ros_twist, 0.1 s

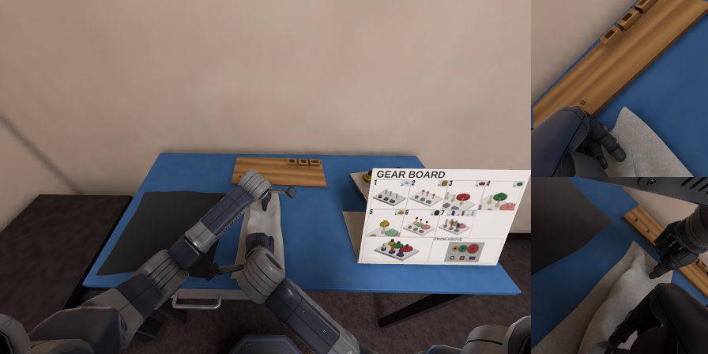R 359 33 879, 2 0 -100, 100 8 2, 0, tips 15 39 125, 17 53 126, 6 45 63, -10 43 56, -22 42 51. L 572 0 859, -6 1 -100, -99 16 6, 13, tips 15 -27 124, 15 -66 126, 6 -43 74, -10 -40 66, -21 -39 59. Base. Head 0 46. Camera 114 0 1479, 70 0 -72, 0 -100 0

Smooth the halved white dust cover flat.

right_twist: {linear: {x: 0.025, y: -0.004, z: 0.000}, angular: {x: 0.00, y: 0.00, z: 0.00}}
right_gripper: {position: 0.000}
right_thumb: {thumb_x: 0.000, thumb_y: 0.000, thumb_z: 0.000}
right_index: {index_x: 0.000, index_y: 0.000, index_z: 0.000}
right_middle: {middle_x: 0.000, middle_y: 0.000, middle_z: 0.000}
right_ring: {ring_x: 0.000, ring_y: 0.000, ring_z: 0.000}
right_little: {little_x: 0.000, little_y: 0.000, little_z: 0.000}
left_twist: {linear: {x: 0.014, y: -0.004, z: 0.000}, angular: {x: 0.00, y: 0.00, z: 0.00}}
left_gripper: {position: 0.007}
left_thumb: {thumb_x: 0.000, thumb_y: -0.009, thumb_z: 0.000}
left_index: {index_x: 0.000, index_y: 0.016, index_z: 0.000}
left_middle: {middle_x: 0.000, middle_y: 0.000, middle_z: 0.000}
left_ring: {ring_x: 0.000, ring_y: 0.000, ring_z: 0.000}
left_little: {little_x: 0.000, little_y: 0.000, little_z: 0.000}
cmd_vel: {linear: {x: 0.000, y: 0.000}, angular: {z: 0.00}}
head: {pan: 0.00, tilt: 0.00}
